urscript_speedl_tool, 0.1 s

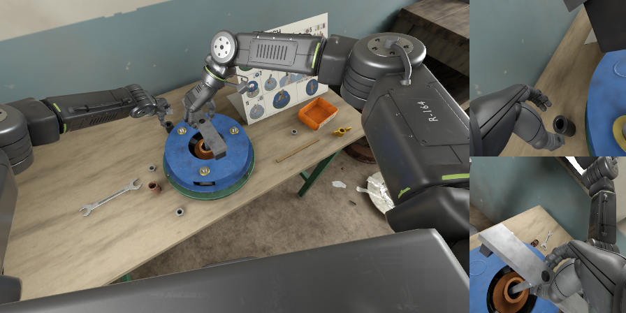R -91 438 386, -1 100 1, -87 -1 -50, 32, tips 13 17 105, 20 62 106, 6 62 106, -8 35 47, -19 35 43. L -251 563 508, 0 100 1, 0 1 -100, 50, tips 13 -8 105, 20 -71 105, 5 -71 105, -9 -34 55, -18 -33 50. Base. Camera 1456, 0 85 52, 100 0 0

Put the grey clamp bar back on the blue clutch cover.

speedl(in_tool([0.003, 0.000, 0.141, 0.00, 0.00, 0.00]), a=5) # right
rq_move(200) # right
set_thumb([0.000, 0.000, 0.000]) # right
set_index([0.000, 0.000, 0.000]) # right
set_middle([0.000, 0.000, 0.000]) # right
set_ring([0.000, 0.000, 0.000]) # right
set_little([0.000, 0.000, 0.000]) # right
speedl(in_tool([0.000, 0.000, 0.000, 0.00, 0.00, 0.00]), a=5) # left
rq_move(98) # left
set_thumb([0.000, 0.000, 0.000]) # left
set_index([0.000, 0.000, 0.000]) # left
set_middle([0.000, 0.000, 0.000]) # left
set_ring([0.000, 0.000, 0.000]) # left
set_little([0.000, 0.000, 0.000]) # left
set_base([0.000, 0.000, 0.00])
